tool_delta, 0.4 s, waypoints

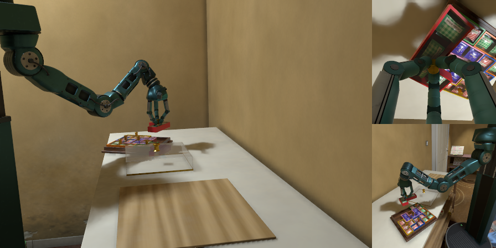R -135 277 1623, 0 100 -1, -95 0 31, 7, tips 0 -13 152, 10 6 152, -10 6 152. Base. Camera 1214, -1 18 98, 100 3 0

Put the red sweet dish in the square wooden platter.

R425535532500500486493t500513493i483490490m516491490 B500500500
